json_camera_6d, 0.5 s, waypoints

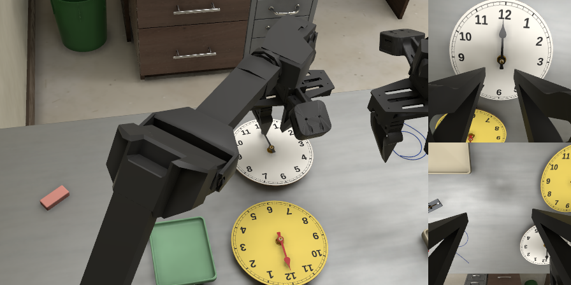R 270 9 750, -5 69 72, -96 16 -22, 66. L 100 -22 885, -5 62 78, 95 -20 23, 29. Camera 740, 6 -64 -77
{"right": {"position": [0.270, 0.009, 0.750], "rotation": [0.266, 0.708, -0.655, -0.963, 0.159, -0.220], "gripper": 0.066}, "left": {"position": [0.100, -0.022, 0.885], "rotation": [-0.300, -0.754, 0.584, 0.953, -0.205, 0.225], "gripper": 0.029}}

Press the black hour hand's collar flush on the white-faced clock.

{"right": {"position": [0.270, 0.009, 0.750], "rotation": [0.266, 0.708, -0.654, -0.963, 0.158, -0.220], "gripper": 0.066}, "left": {"position": [0.090, -0.055, 0.847], "rotation": [-0.298, -0.760, 0.578, 0.953, -0.209, 0.217], "gripper": 0.045}}
